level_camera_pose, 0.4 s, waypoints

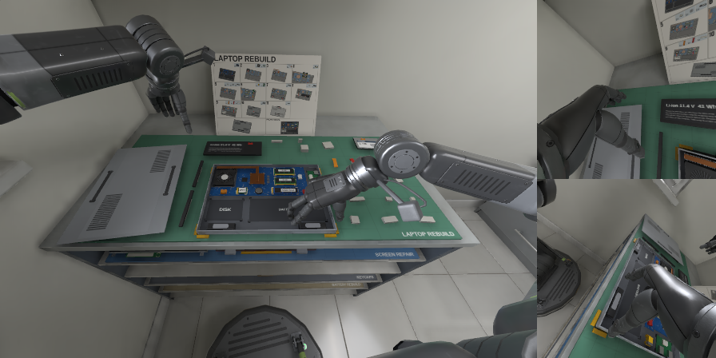R 127 394 224, 0 100 0, -100 0 -3, 96, tips 15 -12 123, 24 101 126, 6 106 125, -10 40 66, -21 39 60. L -249 285 482, 0 100 0, 59 0 -81, 96, tips 15 12 123, 21 -106 124, 4 -106 125, -13 -107 122, -28 -104 102. Base. Head -11 41. Camera 458, 2 75 67, 100 -2 0
R532599306500600500400500497096t500500500i500500500m500500500r500500500l500500500 L438571371500600500559500419096t500500500i500500500m500500500r500500500l500500500 B500500500 E500500

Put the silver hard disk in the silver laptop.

R541597318499600500402499518083t500511501i500495500m500488500l499500499
